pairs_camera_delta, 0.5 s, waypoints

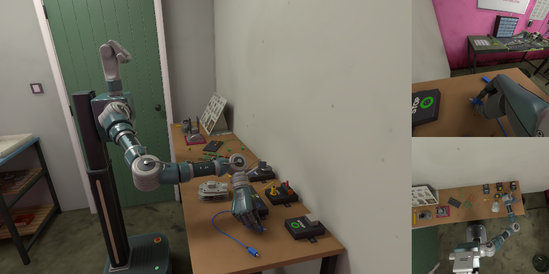R 179 302 755, 50 86 11, -40 34 -85, 2, tips 11 34 125, 16 59 127, 6 44 65, -10 42 58, -21 41 53. Base. Camera 581, -5 -94 -35

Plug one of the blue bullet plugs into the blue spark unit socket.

position x=+0 y=+9 z=+3 rotation rx=-1.1 ry=+3.3 rz=-0.7 grip=-2 thumb thumb_x=+4 thumb_y=+11 thumb_z=-3 index index_x=+2 index_y=-13 index_z=-4 middle middle_x=+0 middle_y=+1 middle_z=+0 ring ring_x=+0 ring_y=+0 ring_z=+0 little little_x=+0 little_y=+0 little_z=+0 | base forward=+0 left=+0 turn_left=+0.0
